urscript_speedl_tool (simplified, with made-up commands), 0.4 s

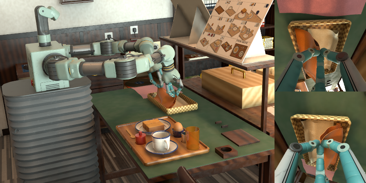R 158 609 1862, 19 96 23, -97 14 21, 0, tips 0 -9 145, 7 5 145, -4 2 144. L 95 609 2044, 29 96 -6, 64 -14 76, 0, tips 0 8 147, 6 -5 147, -5 -2 147. Base. Camera 702, -2 30 95, 100 6 0

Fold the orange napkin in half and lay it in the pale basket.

right: speedl(in_tool([0.000, -0.002, 0.003, 0.00, 0.00, 0.00]), a=5)
right: rq_move(255)
right: set_thumb([0.000, 0.000, 0.000])
right: set_index([0.000, 0.000, 0.000])
right: set_middle([0.000, 0.000, 0.000])
left: speedl(in_tool([-0.001, 0.000, -0.001, -0.01, -0.02, 0.00]), a=5)
left: rq_move(255)
left: set_thumb([0.000, 0.000, 0.000])
left: set_index([0.000, 0.000, 0.000])
left: set_middle([0.000, 0.000, 0.000])
set_base([0.000, 0.000, 0.000])
